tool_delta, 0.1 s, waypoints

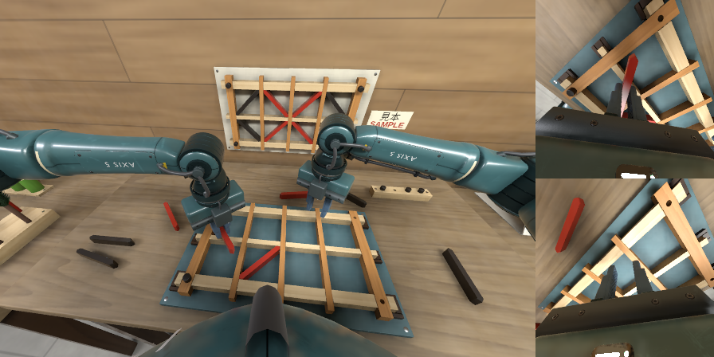R 127 357 304, 1 100 0, 81 -1 -59, 29. L -108 365 245, -3 100 2, 83 1 56, 11. Base. Head 0 40. Camera 440, 0 64 77, 100 0 0

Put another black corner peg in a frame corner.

R549525500499499501500 L455534498500501497489 B499500500 E499500
